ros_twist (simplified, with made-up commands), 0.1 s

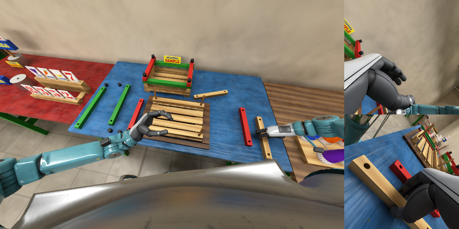R 281 -526 19, 15 -5 -99, 31 95 -1, 21, tips 15 28 124, 21 63 126, 4 64 125. L 294 -12 264, -37 -88 31, -93 36 -8, 36, tips 15 -21 124, 21 -72 125, 4 -73 125. Base. Camera 117 -9 609, 52 -7 -85, -13 -99 0

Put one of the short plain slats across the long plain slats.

right_twist: {linear: {x: 0.014, y: 0.029, z: 0.129}, angular: {x: 0.00, y: 0.00, z: 0.00}}
right_gripper: {position: 0.007}
right_thumb: {thumb_x: 0.000, thumb_y: 0.000, thumb_z: 0.000}
right_index: {index_x: 0.000, index_y: 0.000, index_z: 0.000}
right_middle: {middle_x: 0.000, middle_y: 0.000, middle_z: 0.000}
left_twist: {linear: {x: -0.015, y: 0.013, z: 0.074}, angular: {x: -0.66, y: 0.21, z: -0.14}}
left_gripper: {position: 0.036}
left_thumb: {thumb_x: 0.000, thumb_y: 0.000, thumb_z: 0.000}
left_index: {index_x: 0.000, index_y: 0.000, index_z: 0.000}
left_middle: {middle_x: 0.000, middle_y: 0.000, middle_z: 0.000}
cmd_vel: {linear: {x: 0.000, y: 0.000}, angular: {z: 0.00}}
